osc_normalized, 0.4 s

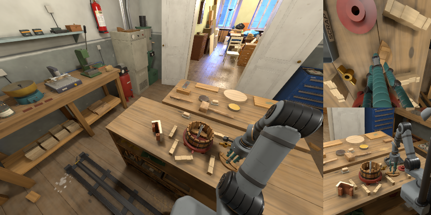R 506 -39 32, 0 0 -100, -84 -54 0, 38. Base. Camera 14 209 761, 66 36 -66, 48 -88 0

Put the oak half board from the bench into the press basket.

[0.000, 0.000, 0.206, 0.000, 0.000, 0.000, 0.55, 0.000, 0.000, 0.000]
